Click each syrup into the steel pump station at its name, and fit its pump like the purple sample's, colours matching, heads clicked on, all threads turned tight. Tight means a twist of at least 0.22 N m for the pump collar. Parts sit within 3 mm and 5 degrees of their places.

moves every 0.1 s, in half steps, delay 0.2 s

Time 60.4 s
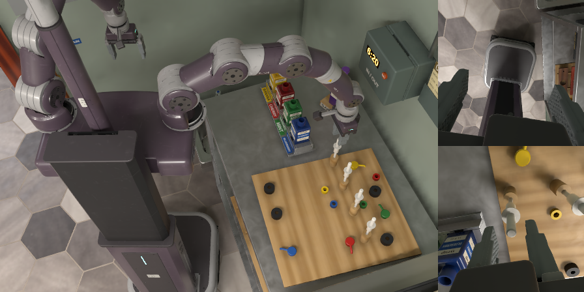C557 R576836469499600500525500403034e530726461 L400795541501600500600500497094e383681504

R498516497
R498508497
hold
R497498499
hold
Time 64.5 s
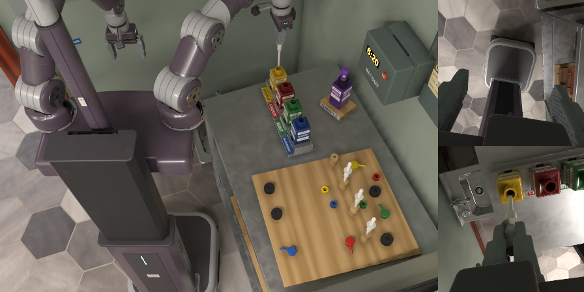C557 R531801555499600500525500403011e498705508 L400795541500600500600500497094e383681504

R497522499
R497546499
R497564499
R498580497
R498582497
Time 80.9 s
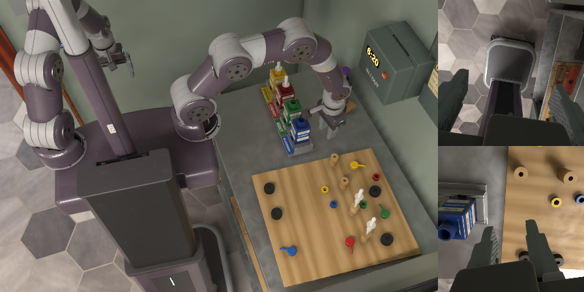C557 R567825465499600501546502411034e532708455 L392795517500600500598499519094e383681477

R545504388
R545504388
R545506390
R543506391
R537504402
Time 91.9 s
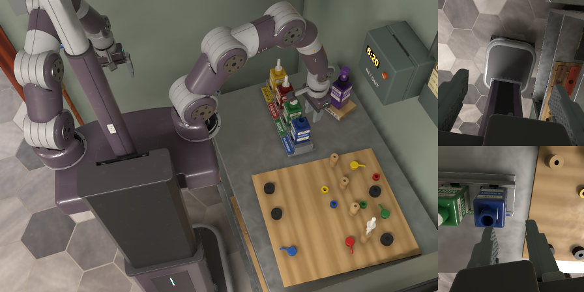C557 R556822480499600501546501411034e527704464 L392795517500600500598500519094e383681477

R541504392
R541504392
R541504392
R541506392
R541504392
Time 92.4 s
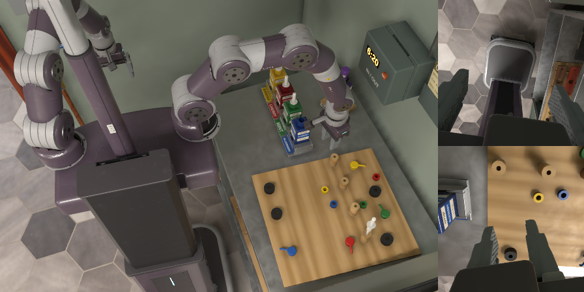C557 R568824454499600501546501411034e533707447 L392795517500600500598499519094e383681477

R540506391
R541504392
R539506393
R540504395
R540506395
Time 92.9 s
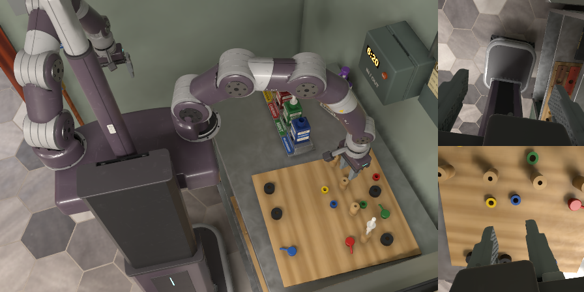C557 R579825427499600501546502411034e536714430 L392795517500600500598499519094e383681477

R539506396
R537506402
R531504419
R520502444
R510500469
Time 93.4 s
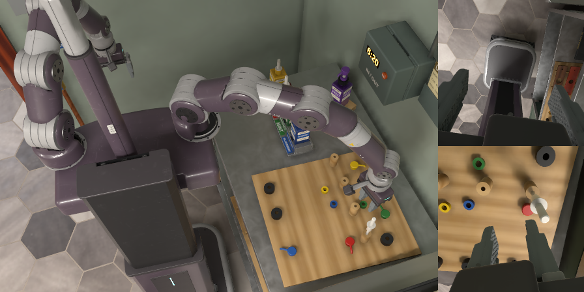C557 R589827402499600502546502411034e538727416 L392795517500600501598499519094e383681477

hold
hold
hold
hold
hold
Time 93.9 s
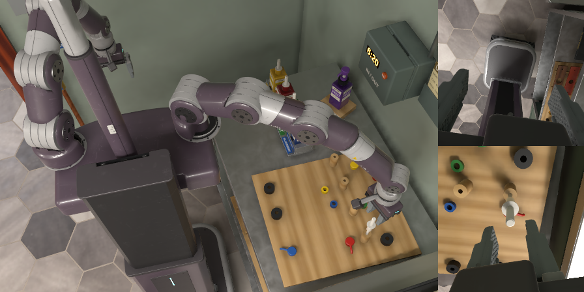C557 R592828396499600501546501411034e538730414 L392795517500600501598500519094e383681477

hold
R499498503
hold
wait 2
R498510501
R497522499
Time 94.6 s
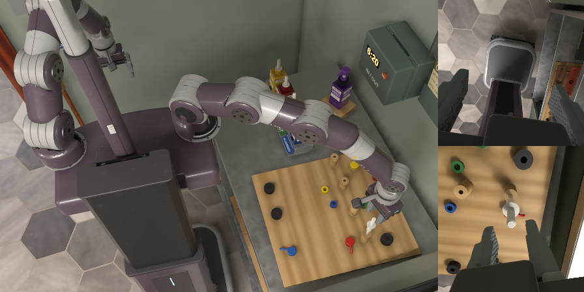C557 R592828396499600501546501411034e538730414 L392795517500600501598500519094e383681477

R496534500
R498540501
R498542501
R498536501
R497524499
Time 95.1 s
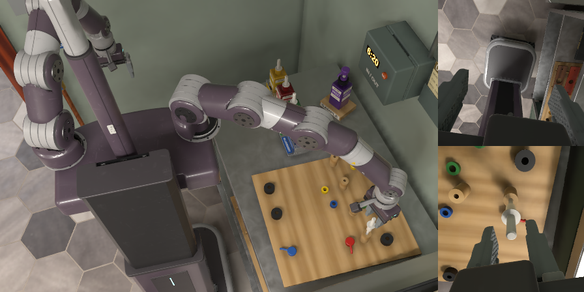C557 R592837396499600501546501411034e539739414 L392795517500600501598500519094e383681477

R496516500
R496508500
hold
hold
R498498501500500500475
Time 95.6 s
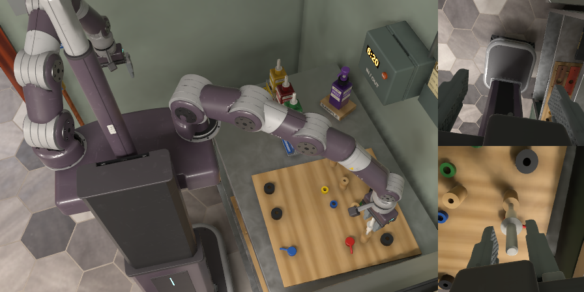C557 R592841396499600501546501411034e539743414 L392795517500600501598500519094e383681477

hold
hold
hold
R497494499
R497484499499500498497
R497468499499500498506
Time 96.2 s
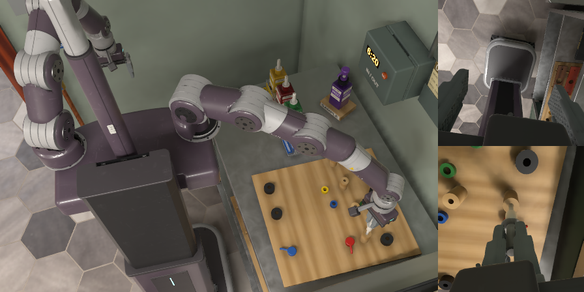C557 R592841396499600501546501411011e539743414 L392795517500600501598500519094e383681477

R497442499
R497420502
R491412512
R485420525
R475438552501500502500
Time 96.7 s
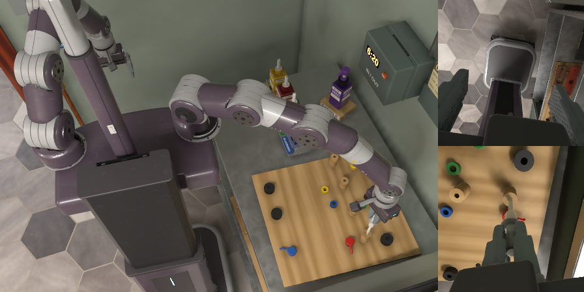C557 R592828396501600500546500411011e538727415 L392795517500600501598500519094e383681477

R464458577
R456470595
R453476602
R451478603
R451478603
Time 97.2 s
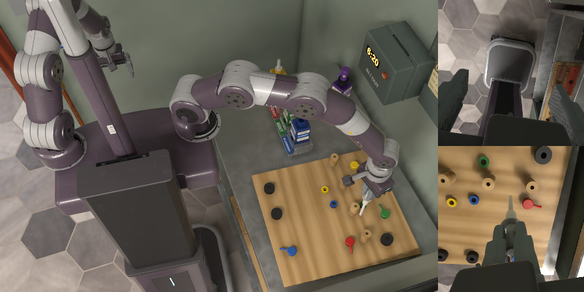C557 R584816413500600500546500411011e534708426 L392795517500600501598500519094e383681477

R451478603
R453478602
R454478603
R452478605
R453478602
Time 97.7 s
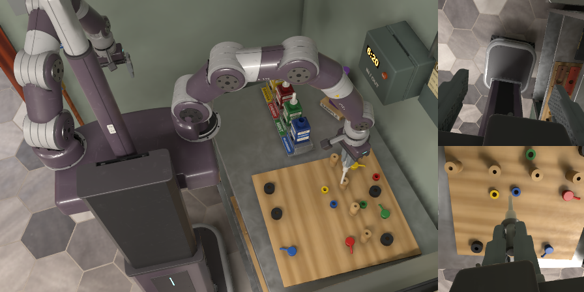C557 R572811439500600500546500411011e528697441 L392795517500600501598500519094e383681477

R453480602
R453480602
R453478602
R453478602
R453480602
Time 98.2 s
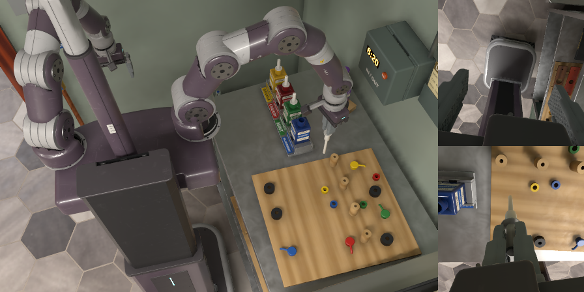C557 R560806465500600499546499411011e520690456 L392795517500600501598500519094e383681477

R453482597
R456486591
R466490569
R478494545
R488496523
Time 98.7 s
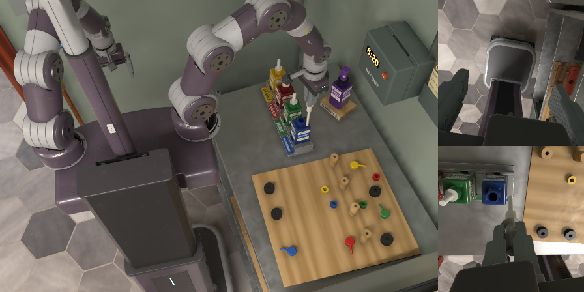C557 R549801490500600499546499411011e513687469 L391795517500600500598500519094e383681477

hold
hold
R498498497
hold
hold
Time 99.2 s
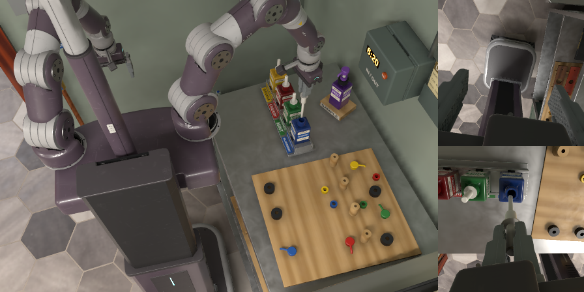C557 R547801494499600500546500411011e512688471 L392795517500600500598500519094e383681477

R498498497
R497498495
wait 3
R499508498
R501522497
R501546497
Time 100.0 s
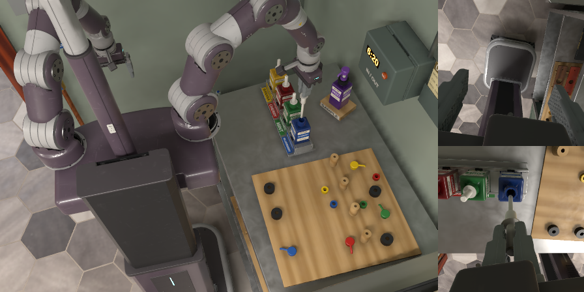C557 R547801494499600500546500411011e512688471 L392795517500600500598500519094e383681477

R501566497
R499580498
R499582498
R496566498
R496548498
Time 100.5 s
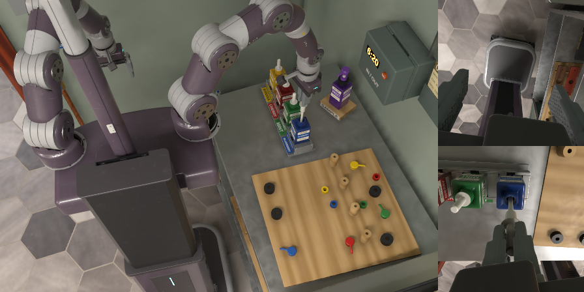C557 R547817494499600499546500411011e519700475 L392795517500600500598499519094e383681477

R499534498
R498530497
R498532497
R498534497
R499530498
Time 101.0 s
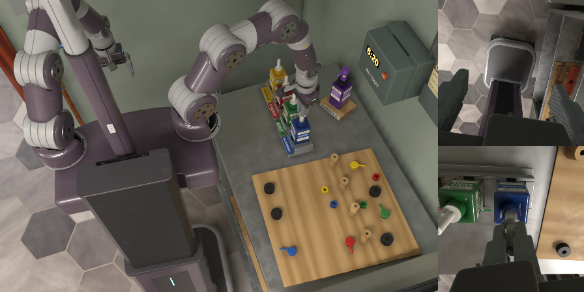C557 R547829494499600500546500411011e522709477 L391795517500600500598499519094e383681477

R499520498
hold
hold
hold
R498498497500500500540
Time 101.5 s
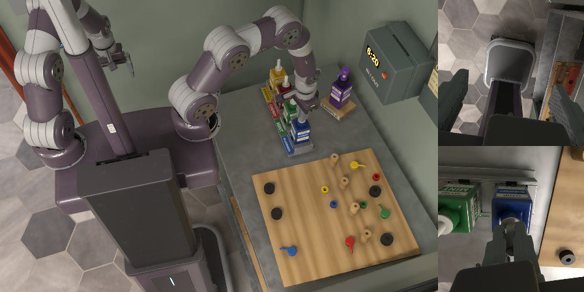C557 R547835494500600500546500411011e523713478 L392795517500600500598500519094e383681477

R499498498500500500540
R499498498500500500537
hold
hold
hold
